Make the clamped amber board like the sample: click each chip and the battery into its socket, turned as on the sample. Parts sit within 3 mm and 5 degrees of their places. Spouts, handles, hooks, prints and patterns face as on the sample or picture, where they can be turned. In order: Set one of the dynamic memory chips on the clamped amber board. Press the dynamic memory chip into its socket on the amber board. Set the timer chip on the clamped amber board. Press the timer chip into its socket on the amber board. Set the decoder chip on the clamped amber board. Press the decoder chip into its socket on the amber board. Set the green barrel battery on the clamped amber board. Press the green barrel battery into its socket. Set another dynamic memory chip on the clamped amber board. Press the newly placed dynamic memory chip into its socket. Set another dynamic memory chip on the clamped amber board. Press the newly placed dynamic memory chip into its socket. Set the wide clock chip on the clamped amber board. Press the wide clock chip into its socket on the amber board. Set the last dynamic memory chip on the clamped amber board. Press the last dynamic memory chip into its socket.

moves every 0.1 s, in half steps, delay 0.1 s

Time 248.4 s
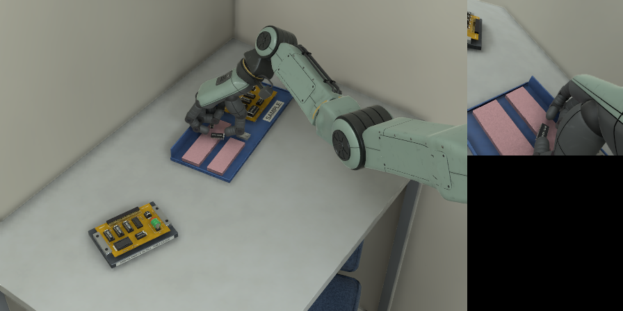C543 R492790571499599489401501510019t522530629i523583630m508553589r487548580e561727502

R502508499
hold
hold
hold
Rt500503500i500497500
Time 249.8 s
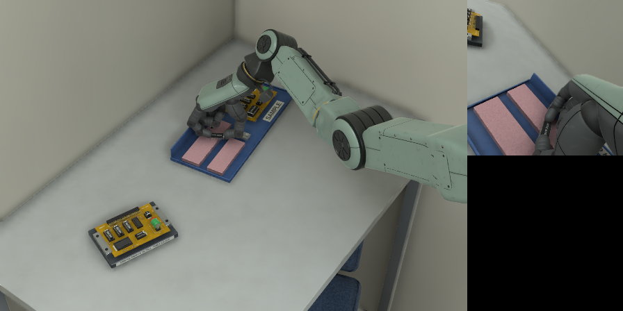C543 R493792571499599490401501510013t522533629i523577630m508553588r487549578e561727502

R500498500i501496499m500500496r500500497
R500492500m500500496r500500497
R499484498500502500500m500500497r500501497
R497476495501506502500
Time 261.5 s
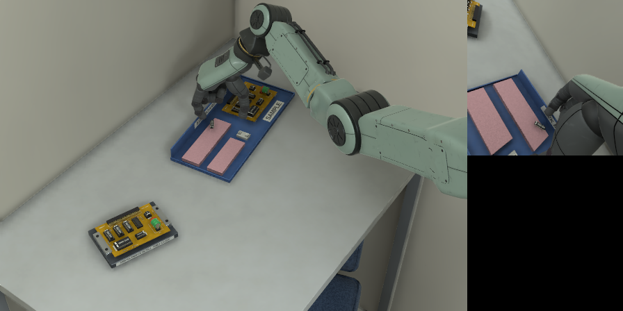C543 R496781580510599501401510504048t520510648i519602650m508552590r487548580e558719506

R503508505
R501504502
hold
hold
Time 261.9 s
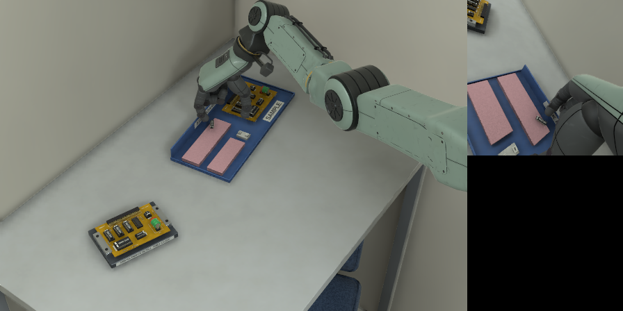C543 R496783581513599500401513500048t520510648i519602650m508552590r487548580e557711510

R502508499
R501516497498502501500
R501516497
R503510501
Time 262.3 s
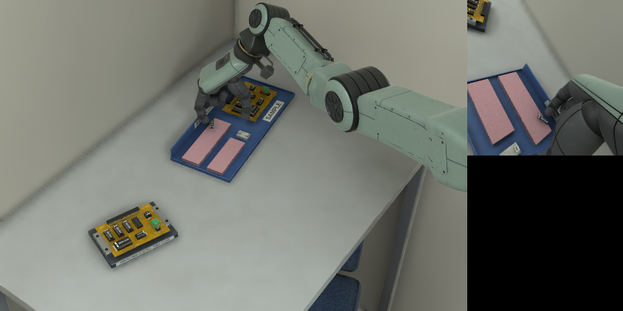C543 R497785581512599499401512500048t520510648i519602650m508552590r487548580e557712510

R510504501
R516500499
R521500499
R522500498
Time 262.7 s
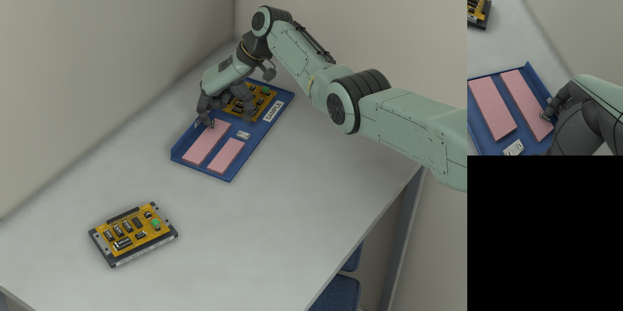C543 R498786581512599499401512501048t520510648i519602650m508552590r487548580e558714509

R519500500
R513502499500500500500
R507498500
R502494499
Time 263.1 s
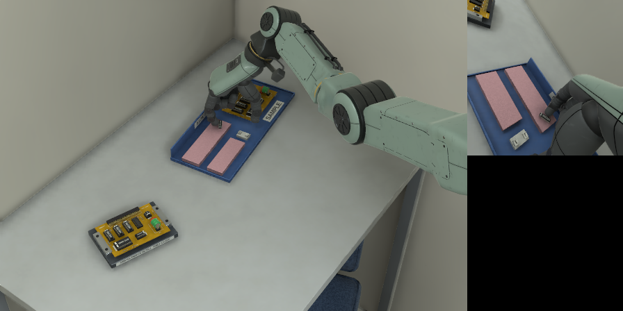C543 R502786581512599499401512501048t520510648i519602650m508552590r487548580e561718508

R500486500
R502486499
R502490499
R500496500
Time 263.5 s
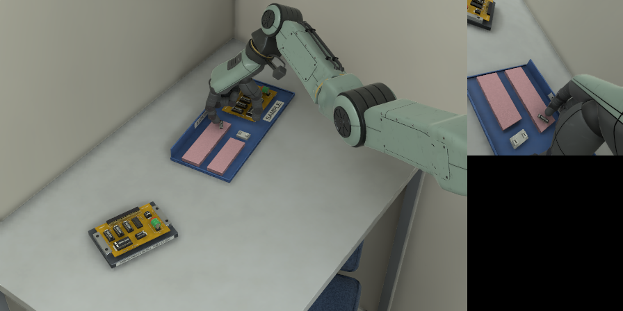C543 R503784581512599499401512501048t520510648i519602650m508552590r487548580e561719508

hold
hold
R494502501502500503500t500501499i500498497
R489502502506502506500t500504494i500494491
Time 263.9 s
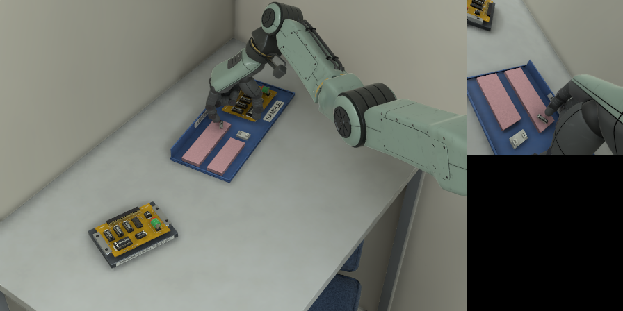C543 R503783581512599499401512501048t520510648i519602650m508552590r487548580e561719508

R487504501507502507500t501509486i501491486
R487504501505502509500t502511482i502491484
R487504501505502509500t502509486i502491489
R486504504507502507500t501508493i502491495
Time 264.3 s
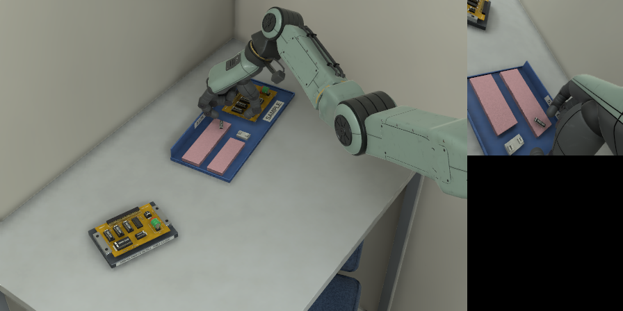C543 R500784581507600503400507502033t521520636i521592636m508552590r487548580e562723506

R487506501506502506500t500509498i501490499
R487504501507504507500t500509499i501489500
R487502501505502509500i501495500
R487504501504502507500i501495500
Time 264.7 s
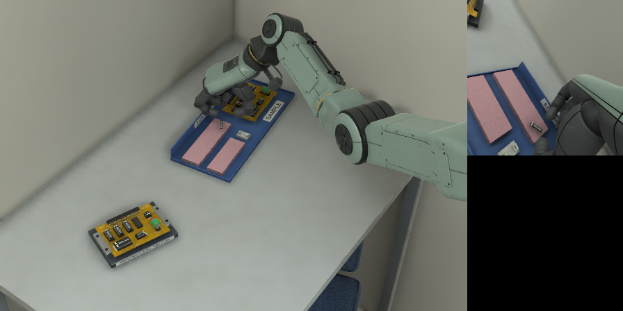C543 R497785582502600508400501505017t522530629i523580631m508552590r487548580e562726503

R492506502t500505500
R497508499501500502500t500496500i500498499
R500506500t500499499i500496498m500500497r500500497
R502506499t501500500i500499500m500500501r499500500
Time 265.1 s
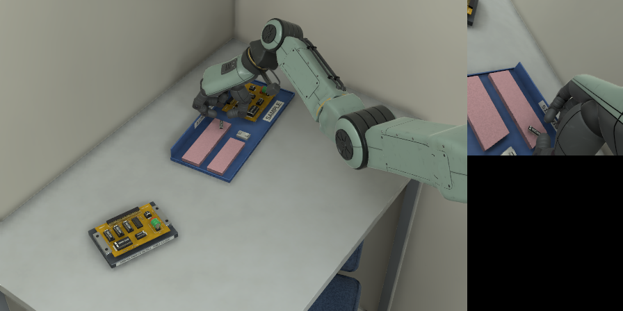C543 R495786583498599510400498505010t522535629i524575631m508552590r487548580e562728502

R500504500t500504500m500500501r500500501
R500506500t500504500
R500506500t500501500i500499500
R500506500t500502499i500497499m500500497r500500497
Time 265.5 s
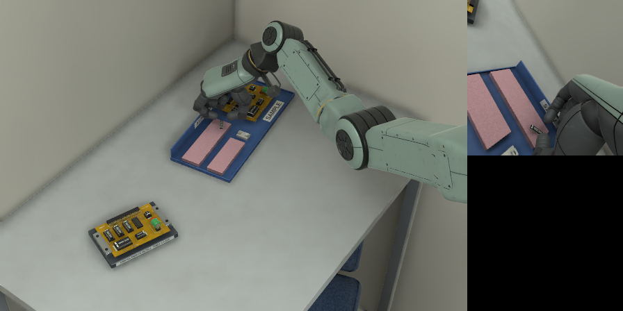C543 R495788583498599510400498505008t522536628i524574630m508552590r487548580e563728502

R500506500t500502500i499500500m500501500r499500500
R500504500t500501500i500499500m500500499r500500499
R500502500t500501501i500502501m500500502r500500502
Ri500501500
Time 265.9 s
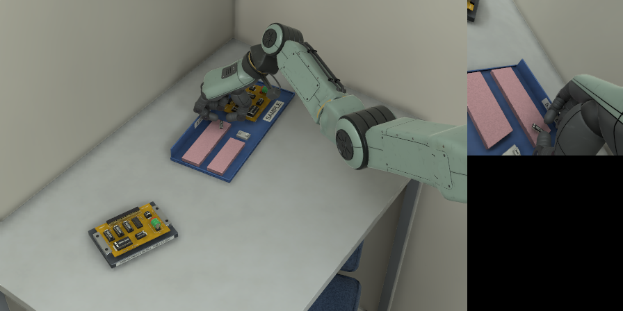C543 R495789583498599510400498505006t522538628i524574630m508553589r486548579e563728502

Rm500500501r500500501
hold
R499502498t500502500i500498500
R497508495500502500500t500501499m500500499r500500499
R496514490500504500500t500503499i500497499m500500497r500500497
R498512492t500499500i500499500m499500500r500500499
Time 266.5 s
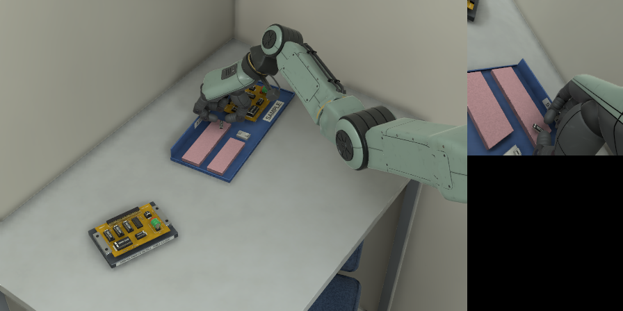C543 R495790582498599510400498506005t522539629i524573631m508552590r487548580e562728502

R498508497t500502499i500498499m500500499r500500499
R500504500t500500501i500500501m500500502r500500502
Rt500501500i500499500m500500501r500500501
Ri500501501r500500501
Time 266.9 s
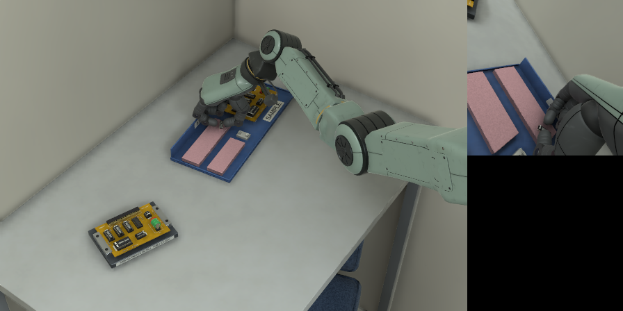C543 R494792581498599510400498507002t522540628i524572630m508552588r487548578e562729501

hold
Rt500501500i500498500
Rt500504500i501495500
R500502500
Rt500504500i501495500
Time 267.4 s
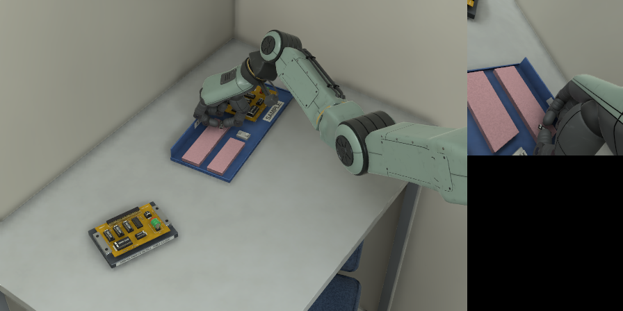C543 R494792581498599510400498507000t522543628i525569631m508552589r487548579e563730501

Rt500503501i500495500
Rt500499500i500499499
Rt500501499i500498498m500500498r500500498
Rt500501498m500500496r500500496
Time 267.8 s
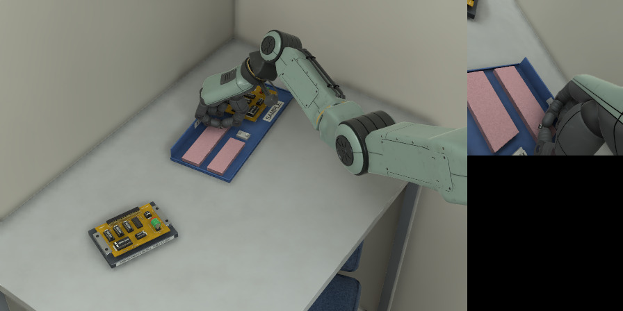C543 R494792581498599510400498507000t522544629i525567631m508552589r487548579e562729501

Rt500504498i500497498
Ri500497499m500500496r500500496
Rm500500496r500500497
R500498500r500501497
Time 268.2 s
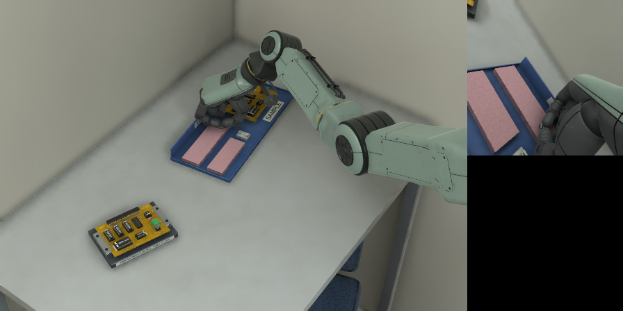C543 R494792581498599510400498507000t522544628i525567631m508552584r487548574e563729501

R500490500t501503499m500500497r500501498
R500484500502502499500
R501480497502506499500
R501478494501510502500
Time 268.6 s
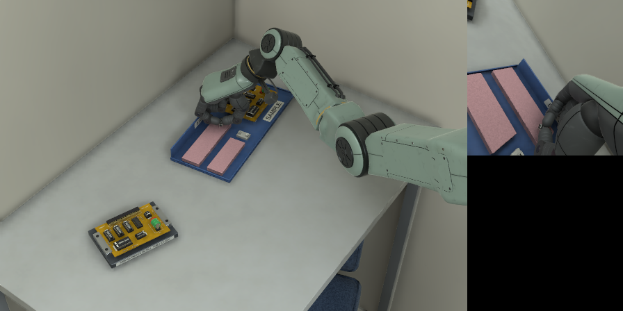C543 R494790581499599511400498508000t522544628i525567631m508552581r487549572e563730500

R504482491502518503500
R506486487502524503500
R508490486503530501500
R507492484504536502500
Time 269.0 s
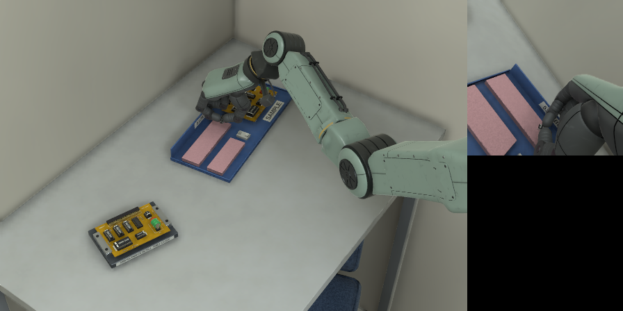C543 R495786579498599512403496523000t522544628i525567631m508552581r487549572e564738494

R506494480502542503500
R510496478502548503500
R511498477502552503500
R510500475500552504500
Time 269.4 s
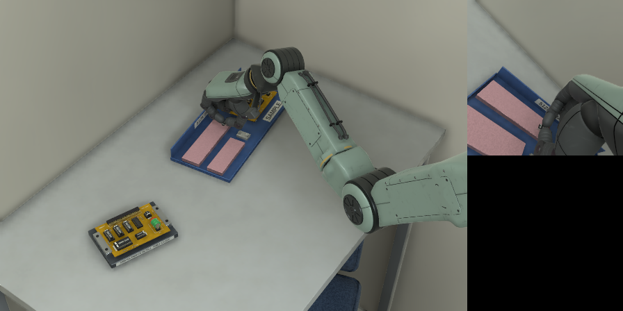C543 R498785575500599514416493554000t522544628i525567631m508552581r487549572e566748483

R509502476499552503500
R508504479497548499500
R507506481496542498500
R507508481494538499500
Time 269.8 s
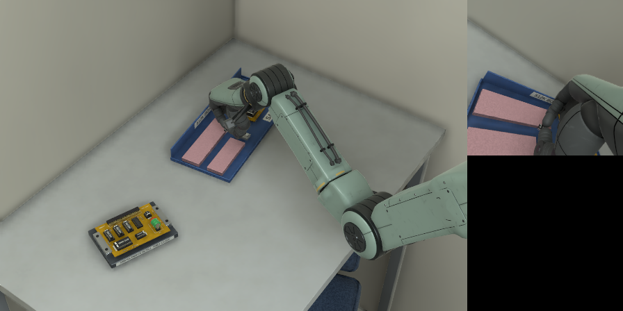C543 R500785570503599512443492581000t522544628i525567631m508552581r487549572e566754473

R507508484494534499500
R506508487496530498500
R504510488498526497500
R503512489498520497500
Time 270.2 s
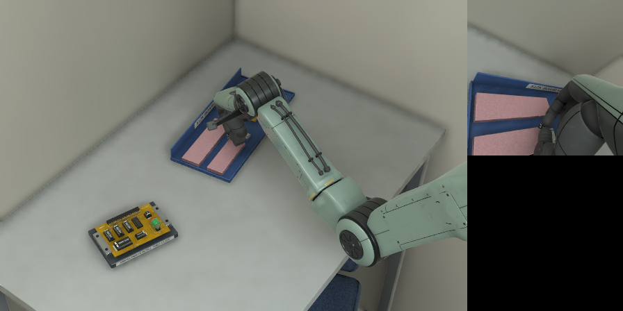C543 R502787567507599508465495593000t522544628i525567631m508552581r487549572e564755470

R501512494496516498500
R501514494496510498500
R501514497499504498500
R500514500500502500500
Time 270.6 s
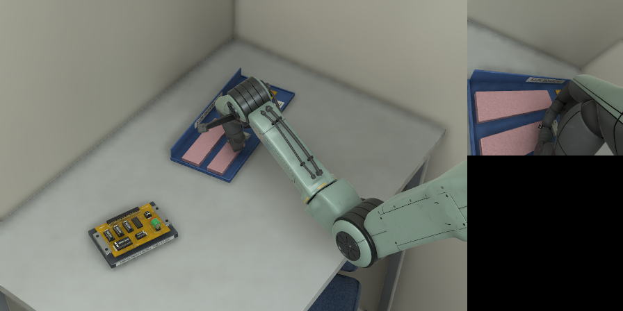C543 R502790565509599505475498597000t522544628i525567631m508552581r487549572e562754470

R500510500
R500508500
hold
hold
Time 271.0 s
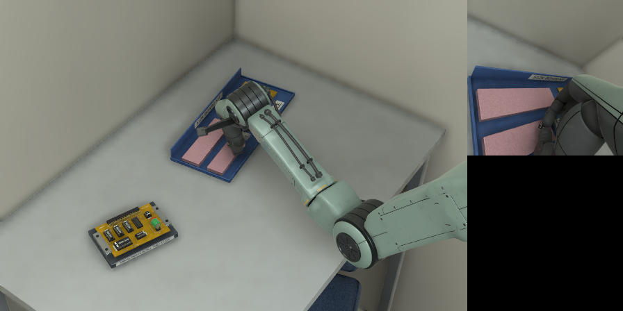C543 R502792565509599505475497597000t522544628i525567631m508552581r487549572e562755469

hold
Rt500501499i500498499
Rt499500500i500499500
R500498500t500499500i500501500
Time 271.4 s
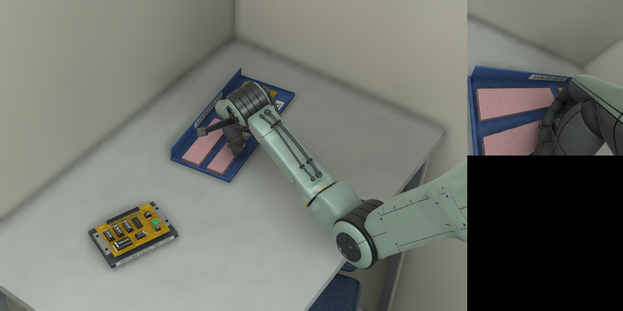C543 R502792565509599505475497597000t522544628i525567631m508552581r487549572e562755469

Rt500499500
Rt501498500i500502500
R502496499t500496500i499506500m500500503r500499503
R502488499t500496500r500499505
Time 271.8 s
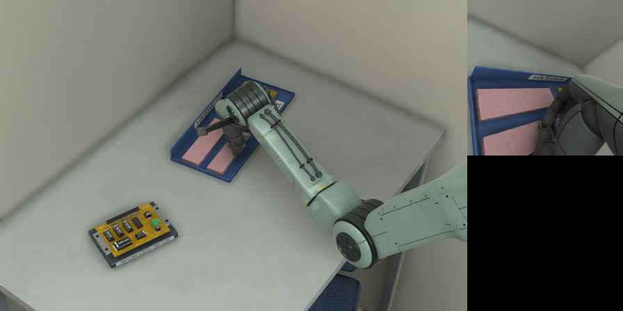C543 R502792565509599505475497597000t522543628i525568631m508552581r487549572e562755469

R499484498r500499506
R499488498t500499500m500500503
R500494500r500500503
Rm500500503
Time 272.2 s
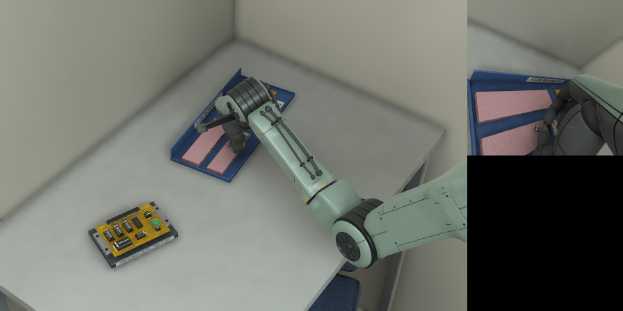C543 R502789565509599505475497597005t522539628i524573631m508552585r487548578e562754470

Rm500500503
Rt500499500i500501499
R500496500500494500500t500495500i499505499m500500503
R498492501500486500500t500492500i499508499
R500492500500480500500t500492502i499508500
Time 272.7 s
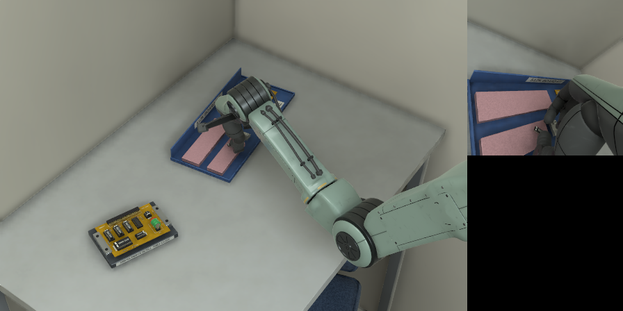C543 R502789565509599505473497596006t522538628i524575630m508552588r487548579e562754470

R500494500499474503500t500495500
R501496502498468504500
R501498502497462502500
R500498500497456502500
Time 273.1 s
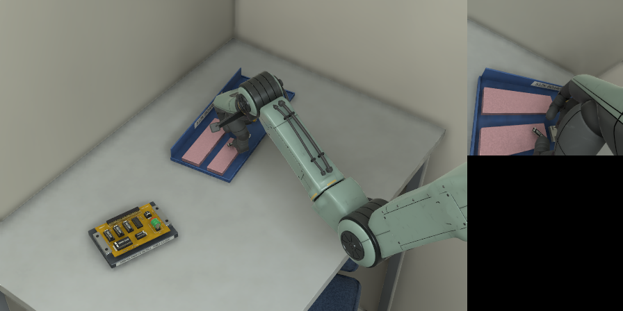C543 R502787565507600506455498589018t522530629i523582630m508552590r487548579e565755471

R500496500498450504500
R501498502498444504500
R500498500497440502500
R500500500494438501500
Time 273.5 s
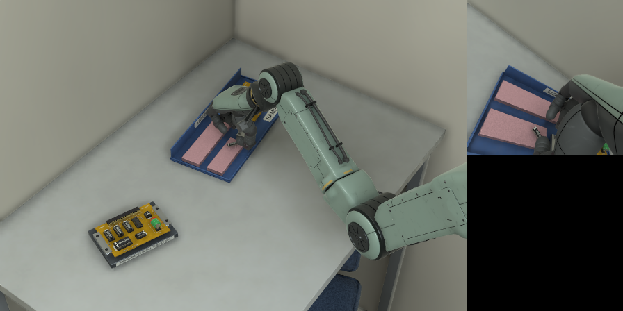C543 R502787565503600506425498566018t522530628i523583630m508552590r487548579e568754475

R498502501494440501500
R498500501496444500500
R500500500496448500500
R500502500496454500500
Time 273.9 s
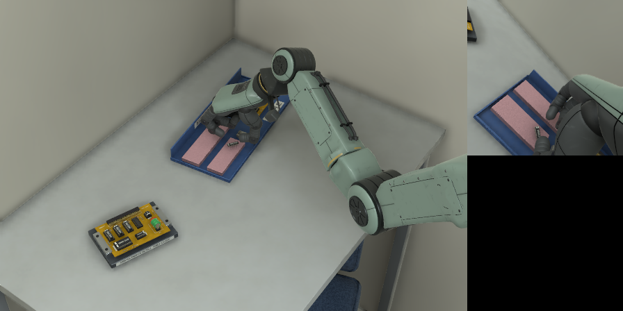C543 R501787565501600504404500527018t522530628i523583630m508552590r487548579e569748484

R500502500496460500500
R500502500497464499500
R499502498497468499500
R499504498497474499500
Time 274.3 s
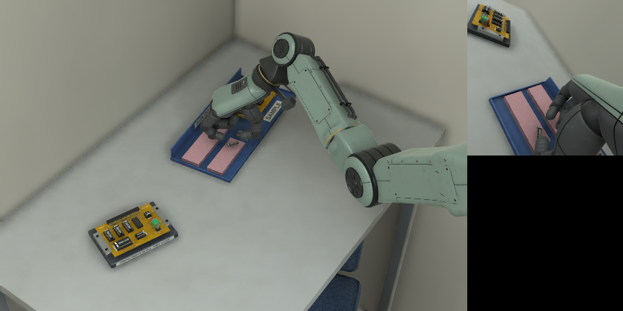C543 R501787565500600502400500495018t522530628i523583630m508552590r487548579e567740493

R500504500499478498500
R500504500499484498500
R499504498498488501500
R499502498500494500500
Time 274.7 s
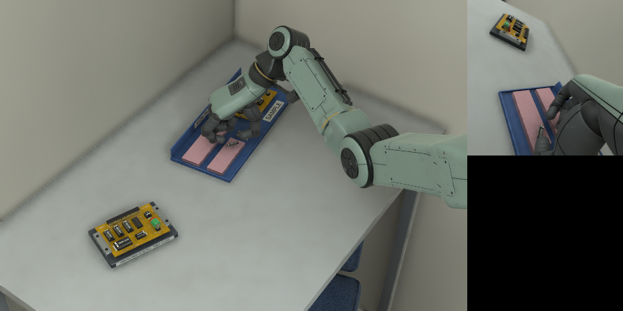C543 R501788565500600500403501478018t522530628i523583630m508552590r487548579e565734498

hold
R500500500500500500500
hold
hold
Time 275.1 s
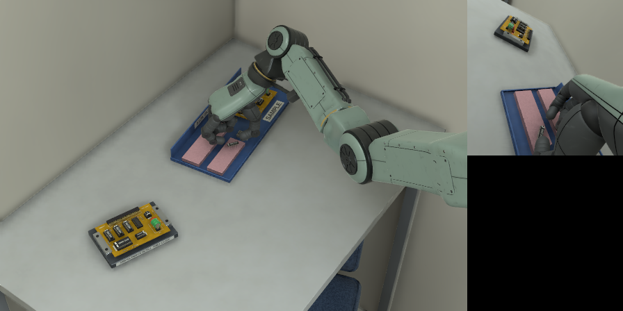C543 R501789565500600500403500475018t522530628i523583630m508552590r487548579e565733499

R501510502500492500500t500501500i500498500
R501520502500486500500t500505500i500495500
R500514500
R502506499i500495500
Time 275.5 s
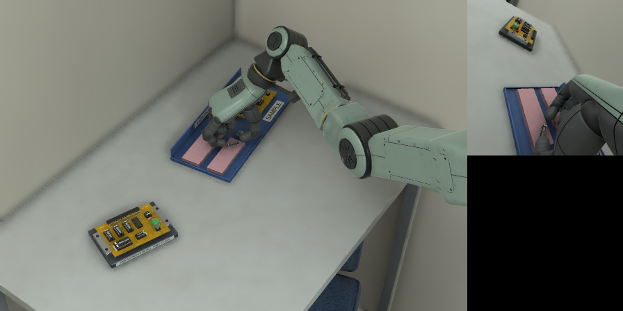C543 R501791565500600500405500470016t522531628i523581630m508552590r487548579e564730501

Ri500495500
Rt500501500i500495500
Rt500502500i500495500
Rt500499500i500499500
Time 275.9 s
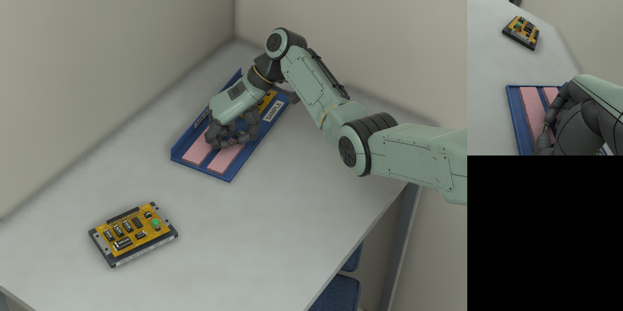C543 R501792565500600500405500469009t522535629i524575631m508552590r487548579e564730501

R500502500499498498500t501501499i501498498m500500498r500500498
Rm500499496r500500496
R499500498500500500500t501503499i501497499
R499500498t500503499m500500496r500500496
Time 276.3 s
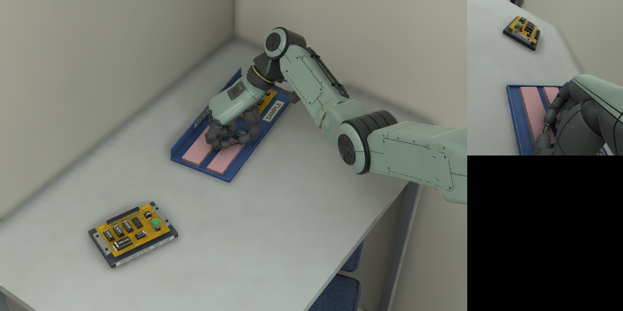C543 R501792565501600500405501468009t523535629i524574630m508552588r487548578e564729501

Rm500500496r500500497
R500498500r500501497
R500492500m500500497r500501498
R500484500
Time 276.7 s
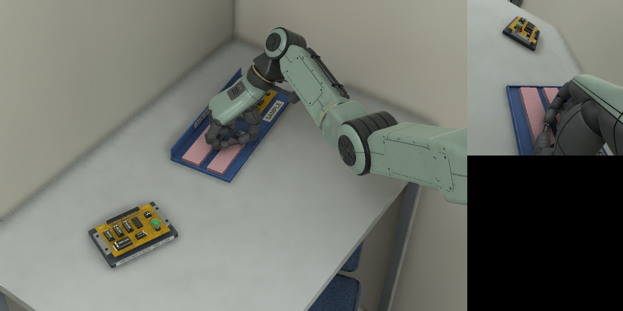C543 R501792565501600500405501468008t523535629i524574631m508552583r487549573e564730501

R494474494504504502500m500501498r500501499
R489468486505508504500
R483472475507514507500
R477476470511518510500
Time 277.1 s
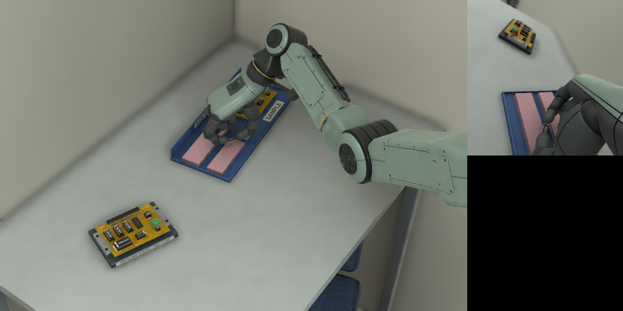C543 R500787563499600502404500471009t523536629i524574631m508552581r487550572e564734498

R473482463512524512500
R468484459511528514500
R460486447510532517500
R452488438509536523500
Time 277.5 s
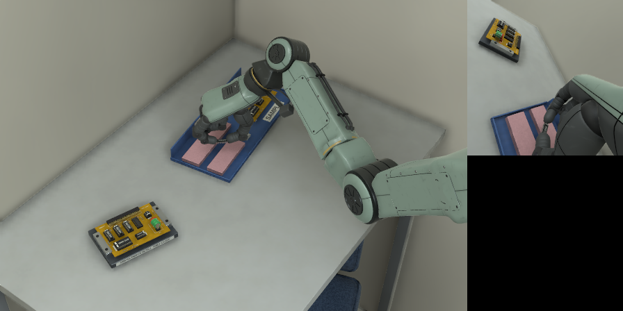C543 R494782556492599511401493488009t523536629i524574631m508553580r487550572e567747485

R446490427506542525500
R440492422500548523500
R439496420495548522500
R442500425489544516500
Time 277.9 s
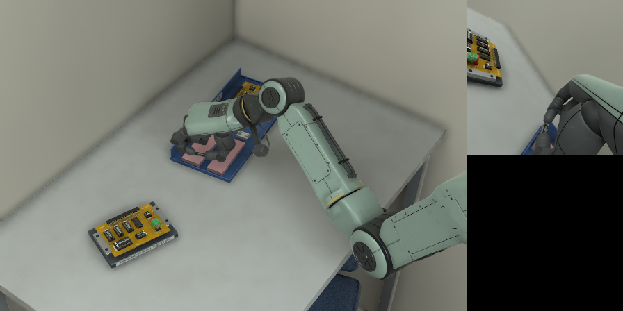C543 R482779542481596519405477519009t523536629i524574631m508553580r487550572e570760464

R445502430485540509500
R445504433480540503500
R448506434480540498500
R451506439481538493500
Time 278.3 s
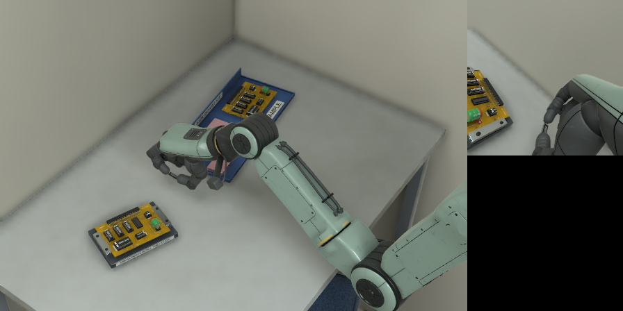C543 R470779526479597515418474551009t523536629i524574631m508552580r487550572e569763452

R454508444481536488500
R460510450483532487500
R464512456485526488500
R471514464488522488500
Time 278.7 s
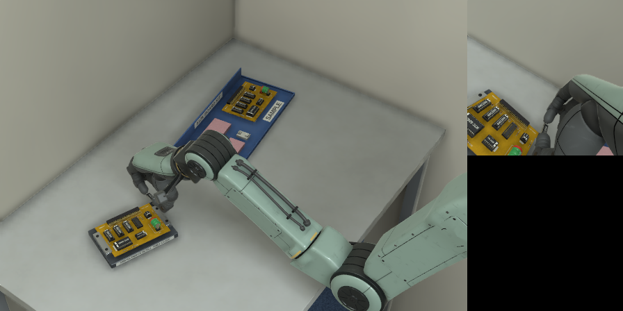C543 R460781513489599506434488574009t523536629i524574631m508552580r487550572e558760449

R477514470491518489500
R484516477494514490500
R489520486496510493500
R495516491
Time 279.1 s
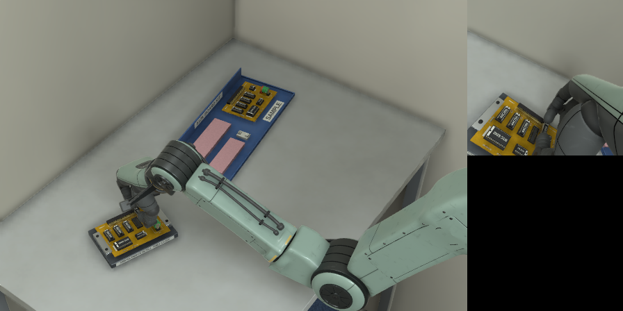C543 R455785506498600500445499584009t523536629i524574631m508552580r487550572e550757448

hold
hold
R498504501
R498510501499500498500
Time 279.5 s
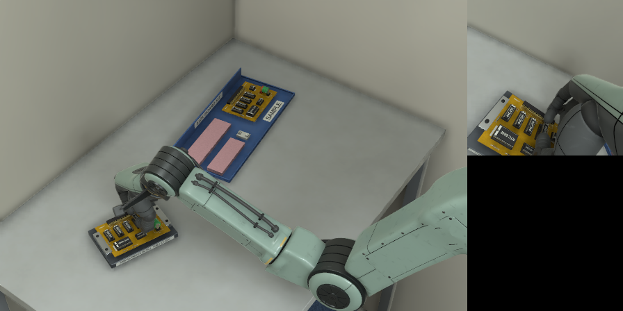C543 R454787504499600499447500585009t523536629i524574631m508552580r487550572e549756448

R498510501
R500506500
R502504499
R500504500
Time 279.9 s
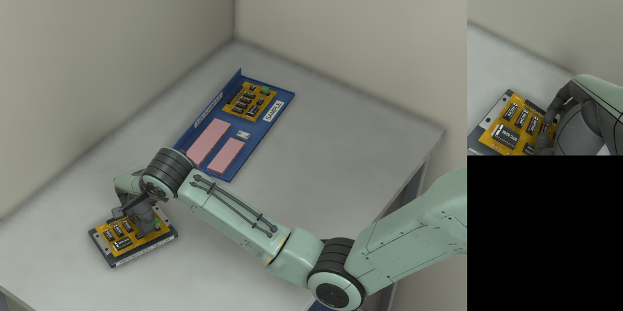C543 R454789505500600499447501585009t522536629i524574631m508552580r487550572e549756448

R500504500
hold
hold
Rt500501499i500498499
R500502500t500500501i500499500
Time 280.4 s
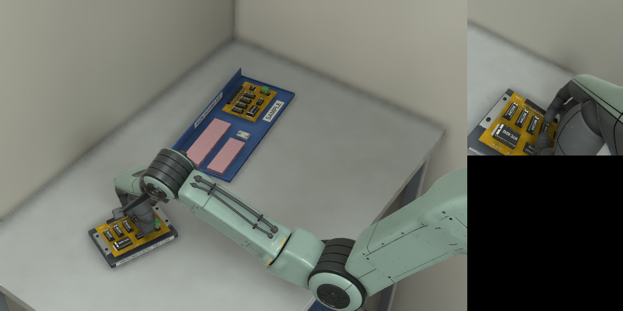C543 R454789505500600499447501585009t522536629i524574631m508552580r487550572e549756448

R500500500t500499500i500501500
hold
Rt500498500i500502500
R500498500t500497500i500504500m500500501r500500501
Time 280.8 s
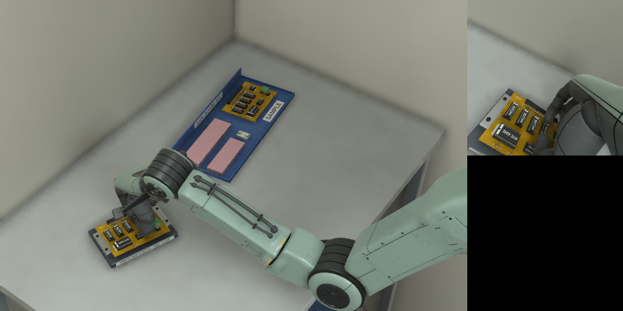C543 R454789505500600499447501585010t522535629i524575631m508552580r487550572e549756448

R500492500i499505500m500500505r500499504
R500486500t500499500m500500506r500499505
Ri499501500m500500506r500499505
Rt500501500m500500504r500499504
